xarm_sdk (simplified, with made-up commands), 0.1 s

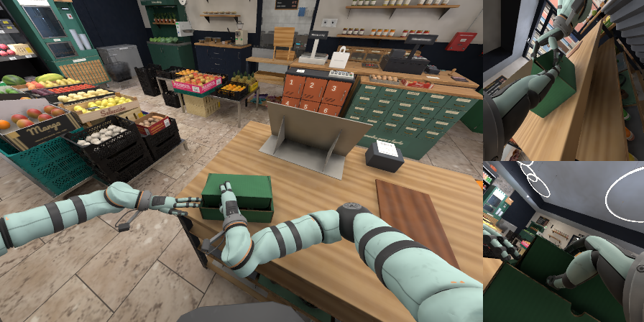R 444 39 971, 71 27 -65, 69 -7 72, 44, tips 14 11 105, 18 67 105, 4 69 105. L 433 187 891, 4 -41 -91, -9 91 -41, 26, tips 47 -87 63, 22 -121 80, 3 -131 82. Base. Camera 122 -3 1418, 74 -5 -67, -6 -100 1
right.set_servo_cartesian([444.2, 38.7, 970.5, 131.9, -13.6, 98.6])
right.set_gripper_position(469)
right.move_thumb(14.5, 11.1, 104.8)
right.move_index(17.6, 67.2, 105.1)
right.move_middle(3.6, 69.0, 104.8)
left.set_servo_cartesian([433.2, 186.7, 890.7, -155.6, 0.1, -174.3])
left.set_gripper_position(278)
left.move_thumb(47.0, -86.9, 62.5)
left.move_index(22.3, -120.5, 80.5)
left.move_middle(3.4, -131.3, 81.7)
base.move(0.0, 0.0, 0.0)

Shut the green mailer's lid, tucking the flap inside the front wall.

right.set_servo_cartesian([444.0, 38.8, 965.7, 130.2, -13.1, 99.0])
right.set_gripper_position(310)
right.move_thumb(13.5, 15.7, 104.5)
right.move_index(17.2, 64.0, 105.0)
right.move_middle(3.4, 65.6, 104.9)
left.set_servo_cartesian([433.8, 186.9, 887.1, -156.6, 0.0, -174.1])
left.set_gripper_position(121)
left.move_thumb(46.6, -87.1, 63.1)
left.move_index(22.4, -116.0, 85.2)
left.move_middle(1.8, -127.0, 87.1)
base.move(0.0, -0.1, 0.0)
